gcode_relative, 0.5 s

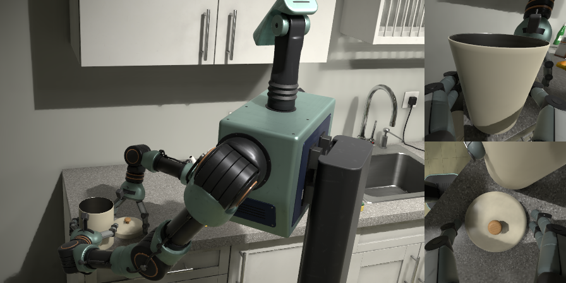R 580 -183 23, -1 26 -97, 100 1 -1, 122, tips 0 -69 146, 12 70 147, -12 69 147. L 619 -68 66, 38 -91 -18, -92 -38 0, 99, tips 0 59 146, 12 -56 147, -12 -57 147. Camera -265 1072 950, 38 -84 -38, -90 -43 7

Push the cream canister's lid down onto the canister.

T1 G91 G1 X0.1 Y-0.6 Z-1.2 A0.0 B0.0 C0.0 S104.6
T1 M100 (thumb) 0.0 12.3 0.6
T1 M100 (index) 0.0 -10.8 0.0
T1 M100 (middle) 0.0 -11.0 0.8
T2 G91 G1 X0.0 Y0.0 Z0.0 A0.0 B0.0 C0.0 S84.0
